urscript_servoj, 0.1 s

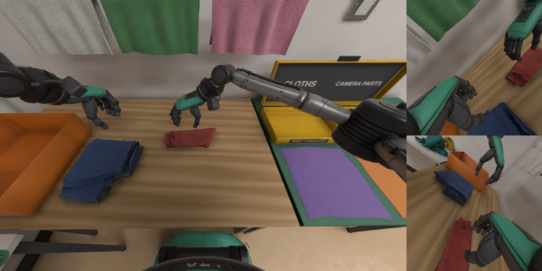R joints 85 27 -79 88 95 -57 -28, 509 62 103, 1 7 -100, 12 99 7, 49, tips 15 15 125, 21 79 125, 4 79 125, -12 80 122, -28 81 109. L joints 51 87 -35 128 72 -65 34, 463 292 172, 1 0 -100, -98 17 -1, 42, tips 15 -18 124, 21 -75 125, 4 -75 125, -12 -76 122, -28 -78 109. Torso joints 220. Base. Head 0 41. Camera 149 0 465, 64 0 -77, 0 -100 0
servoj([1.4764, 0.4657, -1.3822, 1.5409, 1.6635, -0.9865, -0.4869]) # right
rq_move(124) # right
set_thumb([0.015, 0.015, 0.125]) # right
set_index([0.021, 0.079, 0.125]) # right
set_middle([0.004, 0.079, 0.125]) # right
set_ring([-0.012, 0.080, 0.122]) # right
set_little([-0.028, 0.081, 0.109]) # right
servoj([0.8834, 1.5187, -0.6190, 2.2365, 1.2620, -1.1262, 0.5852]) # left
rq_move(144) # left
set_thumb([0.015, -0.018, 0.124]) # left
set_index([0.021, -0.075, 0.125]) # left
set_middle([0.004, -0.075, 0.125]) # left
set_ring([-0.012, -0.076, 0.122]) # left
set_little([-0.028, -0.078, 0.109]) # left
set_torso([0.220])
set_base([0.000, 0.000, 0.0000])
set_head([-0.0012, 0.7212])

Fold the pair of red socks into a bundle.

servoj([1.4325, 0.5521, -1.3565, 1.5975, 1.6716, -0.9488, -0.5020]) # right
rq_move(123) # right
set_little([-0.028, 0.082, 0.109]) # right
servoj([0.8837, 1.5181, -0.6188, 2.2368, 1.2613, -1.1274, 0.5854]) # left
rq_move(143) # left
set_index([0.021, -0.076, 0.126]) # left
set_base([0.000, 0.000, -0.0005])
